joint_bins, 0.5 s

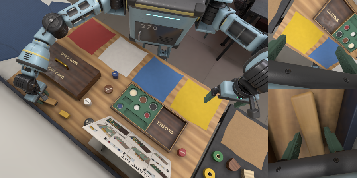R joints 95 54 -97 45 -84 72 -87, 539 -582 30, -1 -2 -100, 98 -20 0, 50. L joints 122 39 -74 80 96 -115 43, 530 274 381, 0 0 -100, 0 -100 0, 110. Torso joints 466. Base. Camera 813 -58 969, -42 -2 -91, -17 98 6

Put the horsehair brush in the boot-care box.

128 128 128 128 128 128 128 87 128 128 128 128 128 128 128 255 128 128 128 128
